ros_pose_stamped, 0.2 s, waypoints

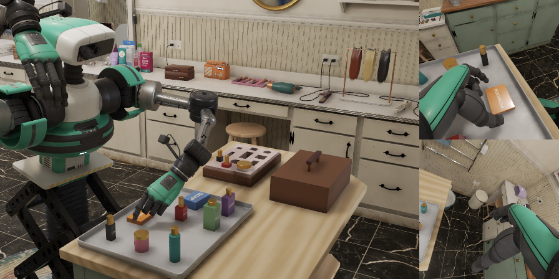R 464 -355 429, 0 0 -100, 98 -21 0, 96, tips 15 -12 123, 21 106 124, 4 106 125, -13 107 122, -28 104 102. L 434 -62 38, -49 -9 -87, -18 98 0, 52, tips 15 -1 124, 15 -92 125, 6 -44 74, -10 -40 66, -22 -39 59. Base. Camera 1370 -953 691, -59 74 -32, 78 63 1
right_pose: {position: {x: 0.4643, y: -0.3547, z: 0.4290}, orientation: {x: 0.778, y: 0.629, z: 0.000, w: 0.000}}
right_gripper: {position: 0.0960}
right_thumb: {thumb_x: 0.0150, thumb_y: -0.0120, thumb_z: 0.1231}
right_index: {index_x: 0.0211, index_y: 0.1056, index_z: 0.1242}
right_middle: {middle_x: 0.0040, middle_y: 0.1063, middle_z: 0.1253}
right_ring: {ring_x: -0.0125, ring_y: 0.1067, ring_z: 0.1216}
right_little: {little_x: -0.0281, little_y: 0.1044, little_z: 0.1022}
left_pose: {position: {x: 0.4343, y: -0.0618, z: 0.0381}, orientation: {x: 0.089, y: -0.962, z: 0.025, w: 0.257}}
left_gripper: {position: 0.0518}
left_thumb: {thumb_x: 0.0151, thumb_y: -0.0011, thumb_z: 0.1244}
left_index: {index_x: 0.0150, index_y: -0.0923, index_z: 0.1252}
left_middle: {middle_x: 0.0062, middle_y: -0.0435, middle_z: 0.0742}
left_ring: {ring_x: -0.0100, ring_y: -0.0400, ring_z: 0.0663}
left_little: {little_x: -0.0217, little_y: -0.0387, little_z: 0.0592}
base: {forward: 0.0000, left: 0.0000, turn_left: 0.000}

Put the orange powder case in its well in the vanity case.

right_pose: {position: {x: 0.4643, y: -0.3545, z: 0.4291}, orientation: {x: 0.778, y: 0.629, z: 0.000, w: 0.000}}
left_pose: {position: {x: 0.4345, y: -0.0612, z: 0.0285}, orientation: {x: 0.089, y: -0.962, z: 0.025, w: 0.257}}
left_gripper: {position: 0.0483}
left_thumb: {thumb_x: 0.0151, thumb_y: -0.0041, thumb_z: 0.1243}
left_index: {index_x: 0.0149, index_y: -0.0883, index_z: 0.1252}
left_middle: {middle_x: 0.0062, middle_y: -0.0436, middle_z: 0.0745}
left_ring: {ring_x: -0.0099, ring_y: -0.0400, ring_z: 0.0658}
left_little: {little_x: -0.0215, little_y: -0.0386, little_z: 0.0592}
